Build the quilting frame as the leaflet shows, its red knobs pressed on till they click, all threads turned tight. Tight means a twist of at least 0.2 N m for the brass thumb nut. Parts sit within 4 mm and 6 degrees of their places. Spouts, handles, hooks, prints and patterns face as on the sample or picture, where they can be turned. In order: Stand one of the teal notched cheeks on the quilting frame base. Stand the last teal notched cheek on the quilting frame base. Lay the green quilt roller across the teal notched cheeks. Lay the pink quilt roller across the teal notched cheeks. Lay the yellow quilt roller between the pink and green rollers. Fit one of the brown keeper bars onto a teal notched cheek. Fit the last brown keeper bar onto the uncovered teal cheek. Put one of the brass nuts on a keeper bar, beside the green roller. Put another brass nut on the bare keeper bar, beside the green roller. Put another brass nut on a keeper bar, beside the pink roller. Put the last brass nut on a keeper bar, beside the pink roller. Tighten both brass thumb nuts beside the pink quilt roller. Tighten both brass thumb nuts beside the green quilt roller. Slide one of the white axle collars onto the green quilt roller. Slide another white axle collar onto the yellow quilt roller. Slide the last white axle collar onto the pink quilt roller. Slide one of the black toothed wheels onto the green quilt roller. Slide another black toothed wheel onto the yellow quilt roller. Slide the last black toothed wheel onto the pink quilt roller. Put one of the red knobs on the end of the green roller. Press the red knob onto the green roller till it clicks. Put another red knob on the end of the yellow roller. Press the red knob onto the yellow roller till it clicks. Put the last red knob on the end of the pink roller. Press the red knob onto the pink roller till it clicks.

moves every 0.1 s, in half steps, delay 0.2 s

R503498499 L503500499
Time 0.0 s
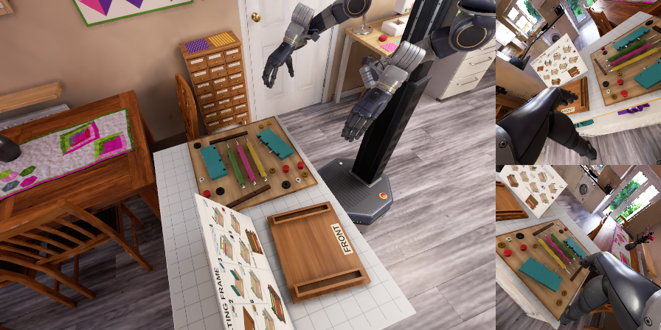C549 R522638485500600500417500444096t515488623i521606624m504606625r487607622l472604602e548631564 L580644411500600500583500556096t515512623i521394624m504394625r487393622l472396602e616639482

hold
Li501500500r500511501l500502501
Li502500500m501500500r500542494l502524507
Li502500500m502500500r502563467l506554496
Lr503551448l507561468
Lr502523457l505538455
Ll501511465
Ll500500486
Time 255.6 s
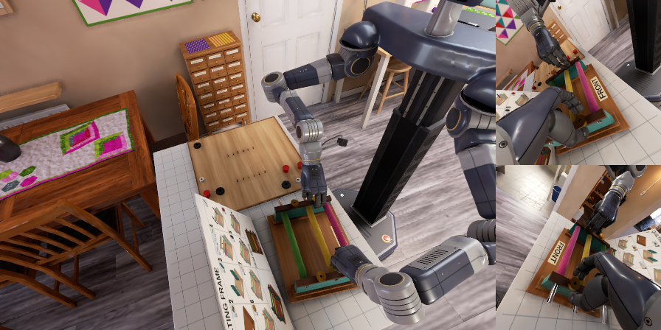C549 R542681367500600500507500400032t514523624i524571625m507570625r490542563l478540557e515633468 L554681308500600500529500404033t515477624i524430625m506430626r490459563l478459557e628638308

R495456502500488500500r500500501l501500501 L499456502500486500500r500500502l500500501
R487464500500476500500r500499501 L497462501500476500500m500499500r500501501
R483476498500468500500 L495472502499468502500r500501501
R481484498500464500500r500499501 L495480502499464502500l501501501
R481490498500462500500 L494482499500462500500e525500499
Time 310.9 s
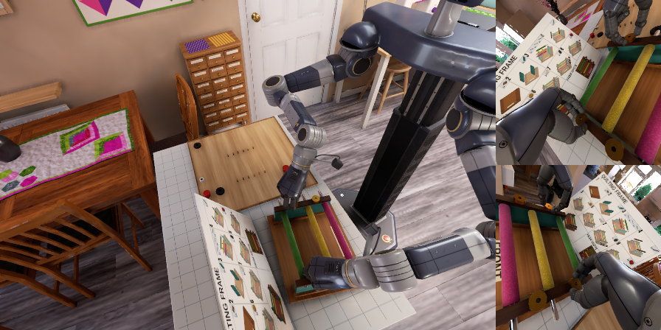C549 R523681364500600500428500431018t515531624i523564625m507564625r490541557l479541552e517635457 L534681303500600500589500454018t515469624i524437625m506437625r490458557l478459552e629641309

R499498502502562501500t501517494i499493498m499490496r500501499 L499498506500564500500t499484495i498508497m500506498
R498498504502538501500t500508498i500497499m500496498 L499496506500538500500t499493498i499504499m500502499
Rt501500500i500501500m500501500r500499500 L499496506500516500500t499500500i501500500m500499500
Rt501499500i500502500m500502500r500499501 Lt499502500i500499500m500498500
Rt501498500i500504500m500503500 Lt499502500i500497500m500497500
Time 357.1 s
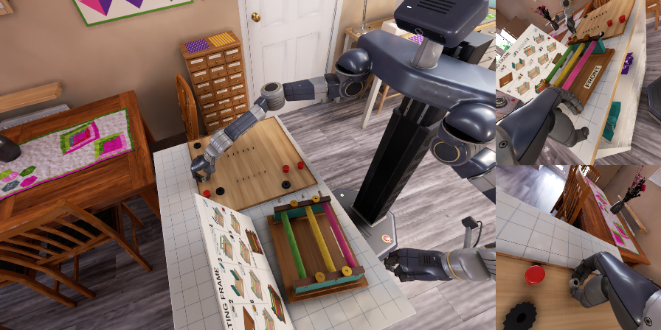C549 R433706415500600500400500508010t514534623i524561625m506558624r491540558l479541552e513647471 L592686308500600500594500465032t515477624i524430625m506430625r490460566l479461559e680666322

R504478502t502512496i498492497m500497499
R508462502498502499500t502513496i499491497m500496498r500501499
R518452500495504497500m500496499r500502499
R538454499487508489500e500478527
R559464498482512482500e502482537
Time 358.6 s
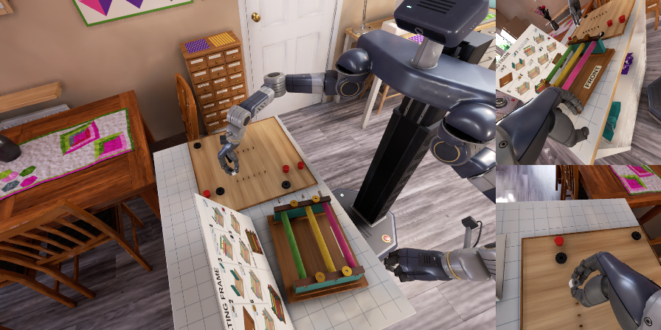C549 R470691410529586458414542527009t514535624i524561625m506557625r490543556l478542551e517648493 L592686308500600500594500465032t515477624i524430625m506430625r490460566l479461559e680666322

R574500494476516477500e525538532
R574500494476518477500t503516494m500495497e526542528
R577500493476516477500t503514496i498488496m500496498e531546528
R577502493476516477500t502513496i498489496
R575502492476516477500
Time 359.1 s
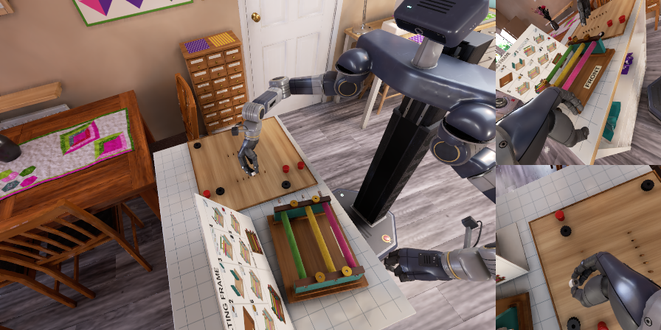C549 R491690407535566434430566528009t514535623i524561625m506557624r490543556l478542551e524659502 L592686308500600500594500465032t515477624i524430625m506430625r490460566l479461559e680666322

R576502490477516478500
R578502491477516478500t503516494i497489496
R579504489476516477500t503514496e552556516
R579504487476518477500t503516494
R579504487477518478500t503518494i498487496m500494498
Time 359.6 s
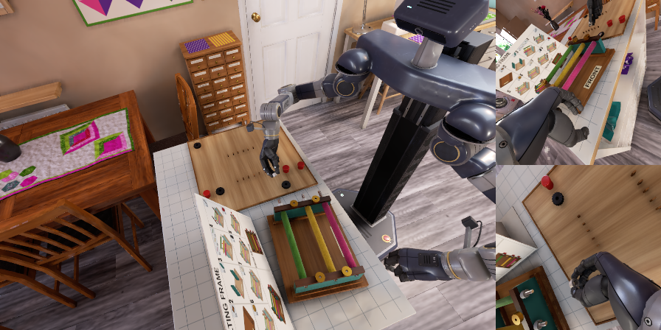C549 R514690403534539414452586520009t514535624i524561625m506557624r490543556l478542551e539678510 L592686308500600500594500465032t515477624i524430625m506430625r490460566l479461559e680666322

R581502484477516478500t503516494i498488496m500496498
R582502478477516478500t503518493i498487495m500495497
R583504471477516480500t503519493i497486495m500494497e579556487
R577502464478514481500e576548481
R559500457485510486500e543536467
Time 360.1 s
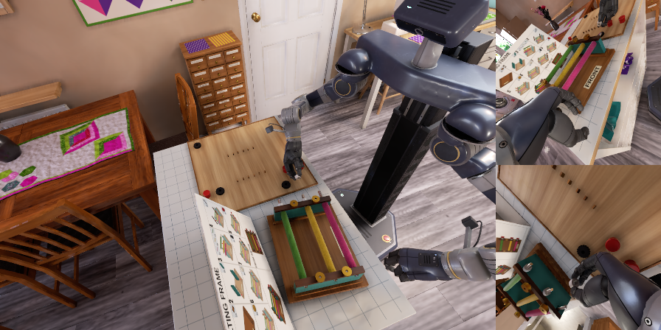C549 R533690398525514404472596507009t514535624i524561625m506557624r490543556l478542551e555692509 L592686308500600500594500465032t515477624i524430625m506430625r490460566l479461559e680666322

R539500452493504492500
R522500460t503515495i498487495m500496498
R509500473500500500500t503512496i498489496m500497499
R503500490
hold
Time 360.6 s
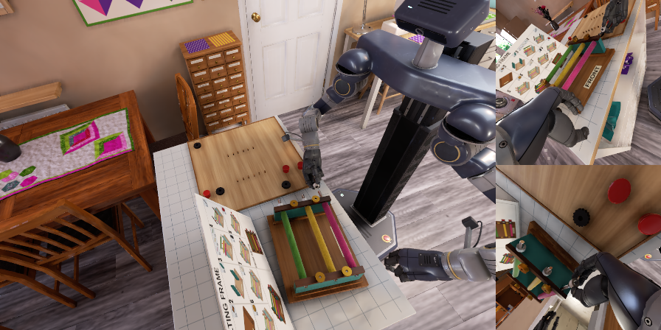C549 R547689386519500402483598497009t514535624i524561625m506557624r490543556l478542551e564701501 L592686308500600500594500465032t515477624i524430625m506430625r490460566l479461559e680666322

R501500503t502513496
hold
hold
hold
R504498502500502500500
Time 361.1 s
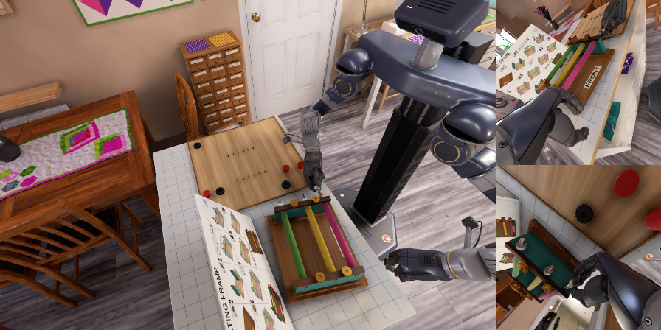C549 R547690385518500402483598497010t514534624i524561625m506557624r490543556l478542551e563701499 L592686308500600500594500465032t515477624i524430625m506430625r490460566l479461559e680666322

R505498498502504501500
R505500494
R503500488500502500500
R503500484
R505498480
R505498476
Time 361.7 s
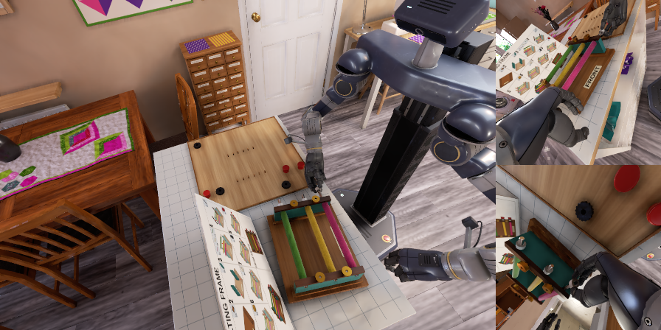C549 R548690382516501401482598498010t514534624i524561625m506557624r490543556l478542551e562703496 L592686308500600500594500465032t515477624i524430625m506430625r490460566l479461559e680666322

R506500474
R505500476
R504498482
R503498493
hold
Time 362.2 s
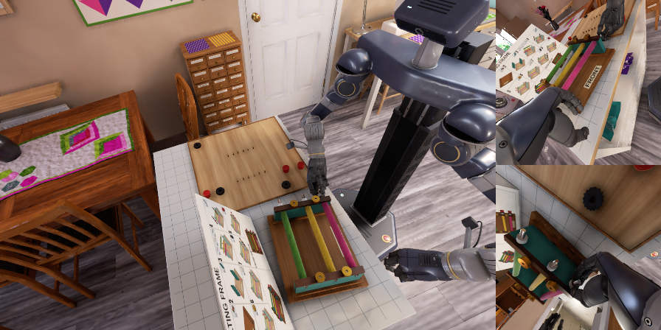C549 R549690375516501401482598498010t514534624i524561625m506557624r490543556l478542551e558703489 L592686308500600500594500465032t515477624i524430625m506430625r490460566l479461559e680666322

hold
Rt501507498i499494498m500499499
Rt500499500i500499500m500499500
Rt500498500i500502500m500502500
Rt500498500i500503500m500503500
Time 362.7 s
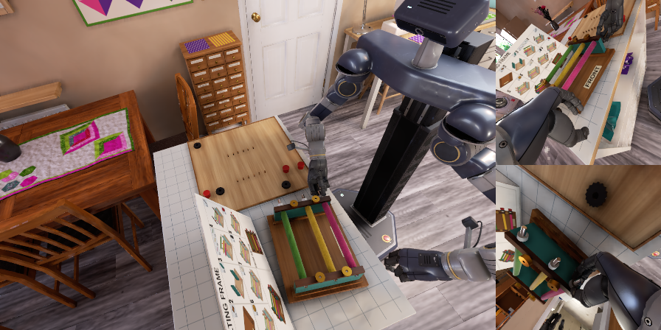C549 R549690375516501401482598498010t514534624i524561625m506557624r490543556l478542551e558703489 L592686308500600500594500465032t515477624i524430625m506430625r490460566l479461559e680666322

Rt500497500i500504500m500504500
Rt500495500i500505500m500508500r500499502l500499501
Rt501496500i500503500r500497503l501498505
Rm500505501r500499505l500499503
Rr500499503l500499505
